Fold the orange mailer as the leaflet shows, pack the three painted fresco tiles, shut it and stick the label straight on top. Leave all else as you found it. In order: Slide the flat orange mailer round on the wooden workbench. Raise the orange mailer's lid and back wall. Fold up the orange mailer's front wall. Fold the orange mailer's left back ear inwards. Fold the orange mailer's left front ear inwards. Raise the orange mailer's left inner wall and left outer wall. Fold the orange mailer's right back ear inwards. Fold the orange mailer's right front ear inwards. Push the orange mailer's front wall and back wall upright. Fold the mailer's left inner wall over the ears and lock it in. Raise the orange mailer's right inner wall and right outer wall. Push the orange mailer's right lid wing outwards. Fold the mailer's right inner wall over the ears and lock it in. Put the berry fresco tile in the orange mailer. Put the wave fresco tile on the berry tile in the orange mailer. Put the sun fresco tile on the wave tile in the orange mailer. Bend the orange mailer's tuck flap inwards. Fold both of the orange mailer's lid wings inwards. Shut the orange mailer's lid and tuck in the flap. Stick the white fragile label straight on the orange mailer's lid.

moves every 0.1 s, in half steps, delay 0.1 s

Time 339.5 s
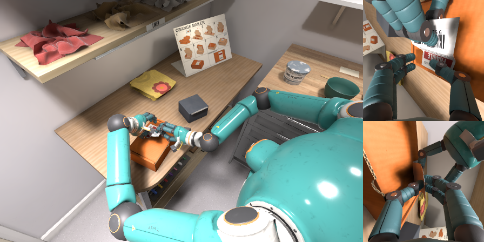C550 R482672376415529545474404513000t500494645i512506645m488506645e590639395 L472675388534574558468567433028t500521644i512476646m488476647e467648283

Rt500502499i500497499m500498499 L501508498t500511503
Rt500499500i500501500m500501500 Lt500512503
Rt500498500i500502500m500502500 L501510498498500499500t500512503
Rt500496500i500503500m500503500 Lt500513503
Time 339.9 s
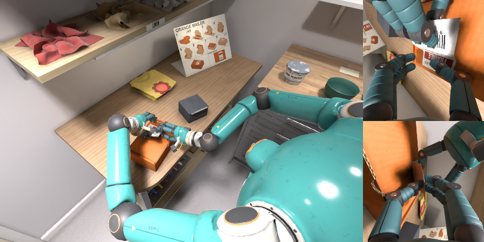C550 R482671376415529545474404513000t500493645i512508646m488508646e590639395 L473675388534574558468567433029t500522644i512476646m488476647e467648283

Rt500495500i500504500m500504500 Lt500514503
Ri500503500m500503500
Rt500497500 Lt500515503
Lt500515503
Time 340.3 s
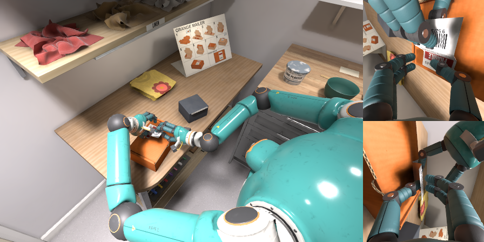C550 R482671376415529545474404513005t500488645i512511646m488511646e590639395 L473675388534574558468567433030t500523645i512476646m488476647e467648283

Lt500516503
hold
L499512497t500516503
Lt500517503
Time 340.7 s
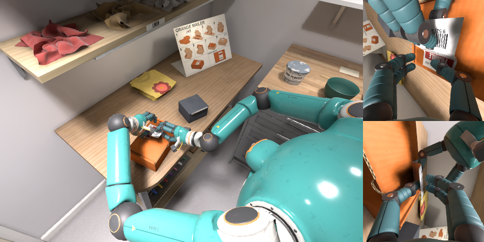C550 R482671376415529545474404513006t500488644i512511646m488511646e590639395 L473675388534574558468567433030t500523645i512476646m488476647e467648283

hold
Re514534490 Lt500517503
R499502502t500499501e529568478 Lt500517503
Re532580466 Lt500518503
